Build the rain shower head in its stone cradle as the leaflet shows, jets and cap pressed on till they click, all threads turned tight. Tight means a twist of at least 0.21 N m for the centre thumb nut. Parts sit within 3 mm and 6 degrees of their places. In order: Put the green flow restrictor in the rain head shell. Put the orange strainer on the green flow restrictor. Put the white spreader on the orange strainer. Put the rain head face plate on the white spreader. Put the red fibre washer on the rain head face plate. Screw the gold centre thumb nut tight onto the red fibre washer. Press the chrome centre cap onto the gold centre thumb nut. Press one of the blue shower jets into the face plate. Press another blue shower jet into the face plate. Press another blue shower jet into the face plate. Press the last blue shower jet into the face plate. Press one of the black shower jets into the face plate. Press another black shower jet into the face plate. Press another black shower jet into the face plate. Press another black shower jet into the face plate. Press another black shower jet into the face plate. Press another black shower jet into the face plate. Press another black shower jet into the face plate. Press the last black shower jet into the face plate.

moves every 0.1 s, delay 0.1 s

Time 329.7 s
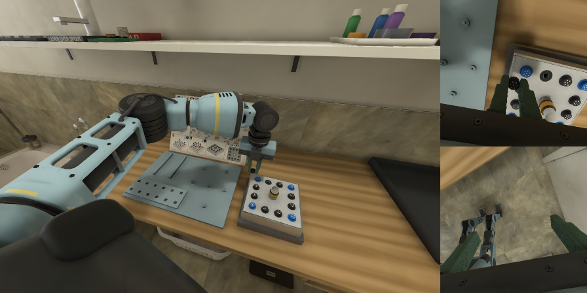C536 R610552221500600499585500447110e611508146 L532600348499600500595501468016e455538333 E532536

L533514490
L520518495
L509517498
L502511500
hold
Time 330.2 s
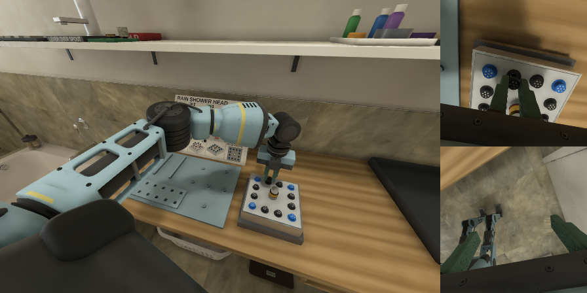C536 R610552221500600499585500447110e611508145 L544607344499600500594501467016e470542329 E532536

hold
hold
L500501501
L500503501
L500506500
L500507500
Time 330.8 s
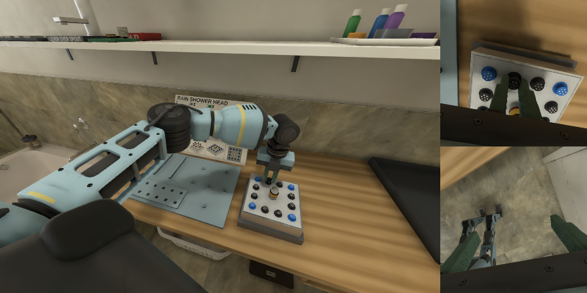C536 R610552221500600499585500447110e612508145 L544608345500600500594500467016e470543329 E532536

L500509500
L500510500
L500511500
L500513500
L500514500
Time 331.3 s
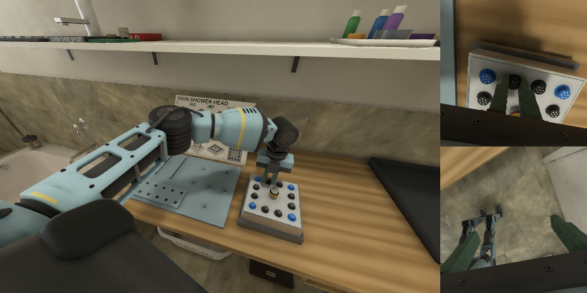C536 R611552222500600500585500447110e612509146 L545610345500600500594500467016e470545329 E532536

hold
hold
L500506500
L500500500
L500498499
hold
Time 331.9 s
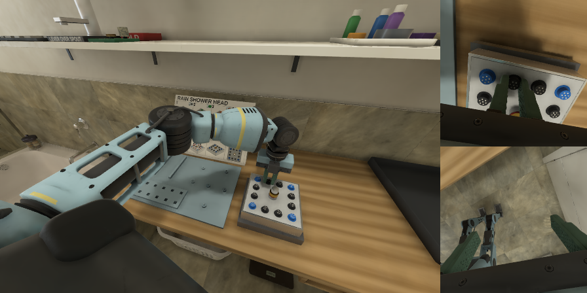C536 R610552221499600499585500447110e611508145 L544610345499600500594501467016e470544329 E532536

hold
hold
L500498500500500501510
hold
hold
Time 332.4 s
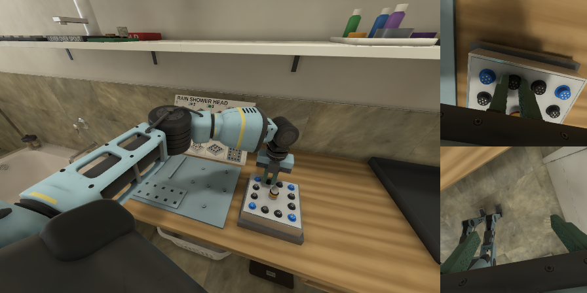C536 R610552221500600499585500447110e611508145 L544610345499600500594501467026e470544329 E532536

hold
hold
hold
hold
L500488499
L500474499500500500524e498483500
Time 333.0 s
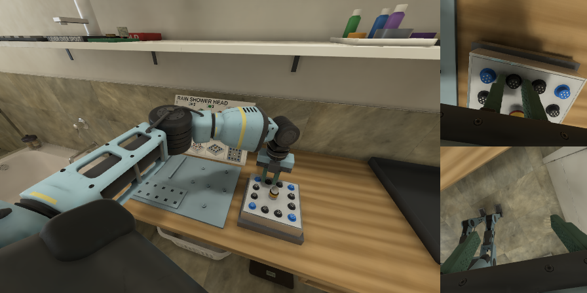C536 R610552221500600499585500447110e611508145 L544608345499600500594501467026e470543329 E532536

L499461500e497478500
L496457499e494476499
L488456494
L477462489
L466475485
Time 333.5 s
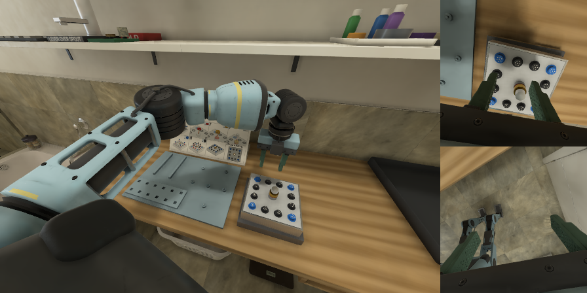C536 R610552222500600499585500447110e611508146 L540588343499600500594501467050e467533329 E532536

L459484482
L456490480
L456492479e455494503
L459494480e459493500
L463495482
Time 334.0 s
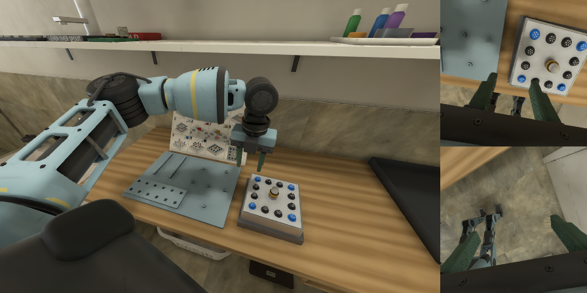C536 R610552221499600499585500447110e612508145 L516580332499600501594501467050e440527332 E532536

L471495486
L478498490
L489498495
hold
hold
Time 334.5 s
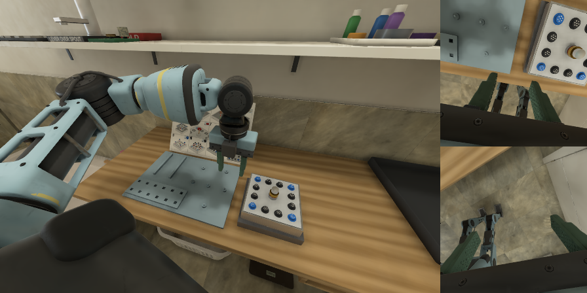C536 R610552222500600499585500447110e612509146 L507579327499600500594501467050e431527331 E532536

L500501500
hold
hold
hold
hold
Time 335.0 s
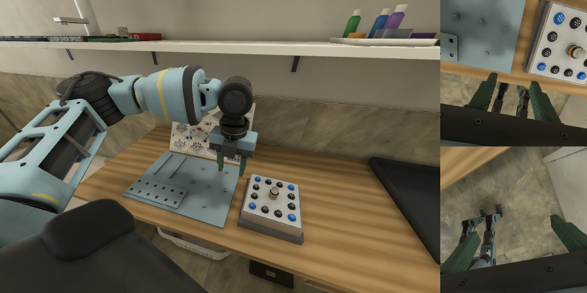C536 R610552222500600499585500447110e612508146 L507579327499600500594501467050e431527331 E532536

hold
hold
hold
hold
hold
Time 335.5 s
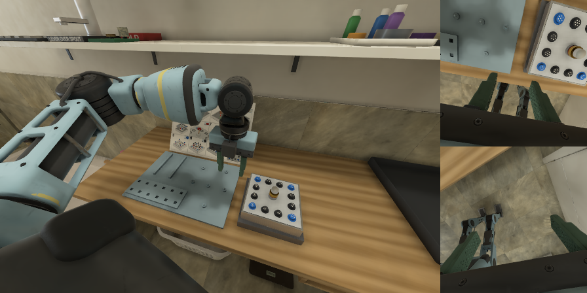C536 R610552222500600499585500447110e612508146 L507579327499600500594501467050e431527331 E532536

done
